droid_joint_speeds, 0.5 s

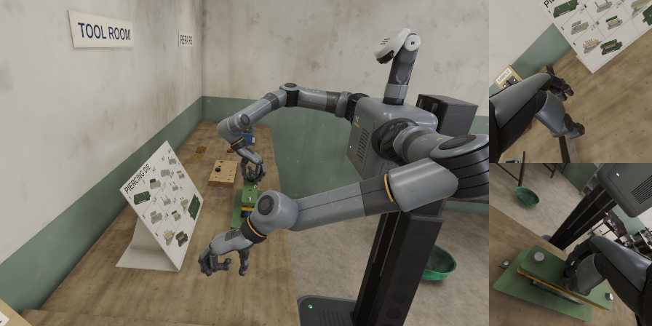R joints 87 43 -86 87 128 -92 -119, 495 -70 142, 3 4 -100, -100 8 -3, 29, tips 17 24 123, 26 69 125, 6 70 124, -13 40 66. L joints 29 104 -61 120 47 -28 62, 520 420 113, 0 0 -100, -100 -4 0, 65, tips 17 -6 123, 27 -87 125, 6 -87 125, -13 -40 66. Torso joints 687. Base. Camera 451 976 633, 7 -92 -38, -99 -10 6

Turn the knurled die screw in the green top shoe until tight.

[0.12, -0.22, -0.13, 0.18, -0.55, -0.38, -1.12, 0.70, 0.000, 0.000, 0.000, 0.000, 0.000, 0.000, 0.000, 0.000, 0.000, 0.000, 0.000, 0.000, 0.00, 0.00, 0.00, 0.00, 0.00, 0.00, 0.00, 0.32, 0.000, 0.000, 0.000, 0.000, 0.000, 0.000, 0.000, 0.000, 0.000, 0.000, 0.000, 0.000, 0.000, 0.000, 0.000, 0.000]
